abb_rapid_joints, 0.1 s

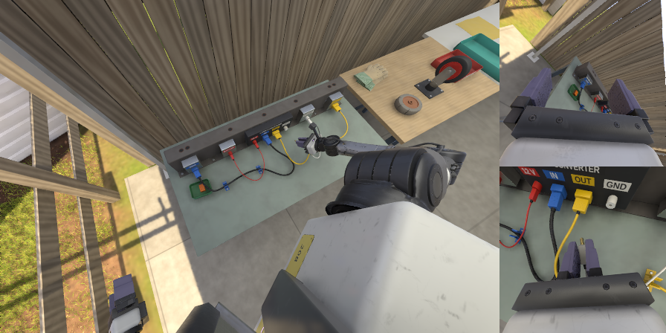R joints -54 42 15 95 -43 5 -91, 203 -564 117, 77 -5 -63, -7 -100 0, 13. L joints -17 6 18 131 -123 53 4, 412 276 340, 88 -41 -24, -14 -70 70, 94. Torso joints 634. Base. Head -57 69. Camera 190 -47 897, 20 -30 -93, -84 -54 0
T_ROB_R: MoveAbsJ [-53.8,41.7,15.5,95.4,-43.2,4.8,-90.8], vmax, fine, tool0;
T_ROB_R: g_MoveTo 12.7;
T_ROB_L: MoveAbsJ [-17.0,5.6,18.3,130.8,-122.8,52.6,4.4], vmax, fine, tool0;
T_ROB_L: g_MoveTo 94.0;
Set_torso [634.4];
Set_base [0.0,0.0,0.0];
Set_head [-57.2,68.7];

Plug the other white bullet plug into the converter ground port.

T_ROB_R: MoveAbsJ [-52.7,49.9,8.0,95.9,-36.8,-9.0,-83.8], vmax, fine, tool0;
T_ROB_R: g_MoveTo 0.0;
Set_head [-57.1,68.7];
